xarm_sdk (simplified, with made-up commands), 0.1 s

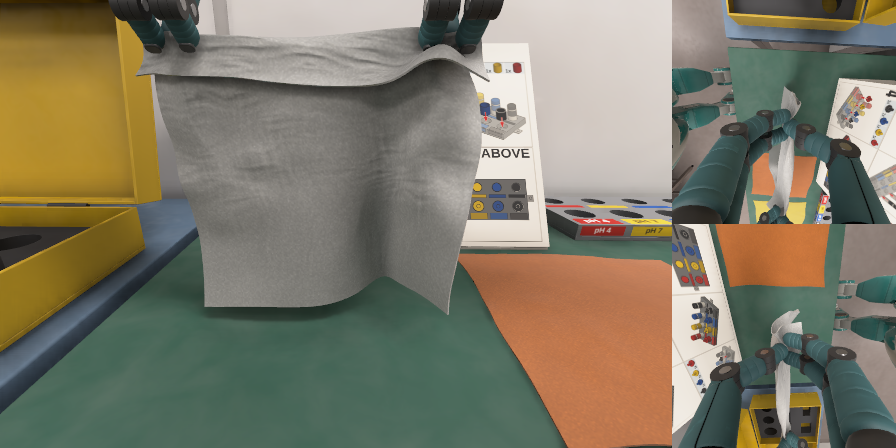R 430 -72 1045, 0 0 -100, -100 3 0, 0, tips 0 -4 141, 12 7 145, -12 6 145. L 435 108 1047, 0 1 -100, 100 -3 0, 0, tips 0 8 142, 12 -1 145, -12 -1 144. Base. Head 0 20. Camera 195 0 998, 94 0 -34, 0 -100 0
right.set_servo_cartesian([430.4, -71.7, 1044.7, 179.8, 0.0, -91.7])
right.set_gripper_position(0)
right.move_thumb(0.0, -4.3, 140.9)
right.move_index(11.5, 7.2, 144.8)
right.move_middle(-11.5, 5.7, 144.8)
left.set_servo_cartesian([434.6, 107.8, 1046.7, 179.9, -0.3, 88.4])
left.set_gripper_position(0)
left.move_thumb(0.0, 7.8, 142.1)
left.move_index(11.5, -0.9, 144.9)
left.move_middle(-11.5, -1.5, 144.4)
base.move(0.0, 0.0, 0.0)
head.move(-0.1, 20.1)

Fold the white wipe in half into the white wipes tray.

right.set_servo_cartesian([430.6, -74.6, 1070.8, 179.9, -0.5, -91.2])
right.move_thumb(0.0, 15.2, 128.8)
right.move_index(11.5, -12.1, 134.4)
right.move_middle(-11.5, -14.4, 133.7)
left.set_servo_cartesian([433.8, 105.4, 1072.1, 179.9, -0.3, 88.8])
left.move_thumb(0.0, -14.9, 128.4)
left.move_index(11.5, 18.9, 133.3)
left.move_middle(-11.5, 16.3, 134.0)
base.move(0.1, 0.0, 0.0)
